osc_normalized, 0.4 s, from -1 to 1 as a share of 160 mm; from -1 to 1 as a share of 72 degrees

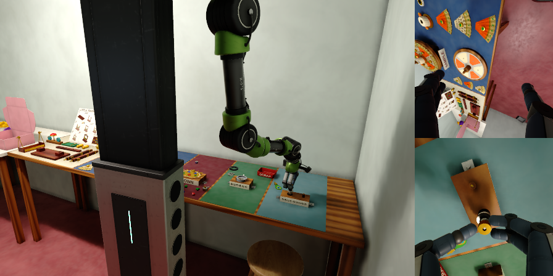R 473 -417 870, 0 0 -100, -96 28 0, 18, tips 0 -19 129, 12 16 130, -12 17 130. L 282 427 1048, 33 34 -88, -94 6 -33, 126, tips 0 75 145, 12 -74 147, -12 -74 147. Base. Camera -689 -454 1441, 89 36 -29, 38 -93 0

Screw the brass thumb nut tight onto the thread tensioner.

[0.001, 0.003, 0.026, 0.000, 0.000, 0.000, 0.60, 0.000, 0.007, 0.007, 0.000, 0.000, 0.006, 0.000, -0.001, 0.006, 0.000, 0.000, 0.000, 0.000, 0.000, 0.000, -1.00, 0.000, 0.000, 0.000, 0.000, 0.000, 0.000, 0.000, 0.000, 0.000, 0.000, 0.000, 0.000]
